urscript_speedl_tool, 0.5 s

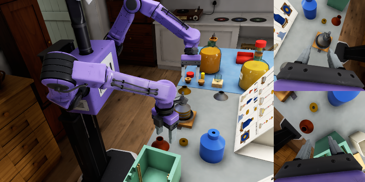R 47 619 601, 0 100 0, 65 0 -76, 57. L 205 575 923, -13 84 -53, -97 0 22, 57. Base. Camera 768, -6 55 83, 99 11 0

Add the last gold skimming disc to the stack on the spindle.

speedl(in_tool([0.000, 0.000, 0.000, 0.00, 0.00, 0.00]), a=5) # right
rq_move(99) # right
speedl(in_tool([-0.237, 0.008, -0.007, 0.24, 0.00, -0.38]), a=5) # left
rq_move(101) # left
set_base([0.000, 0.000, 0.000])
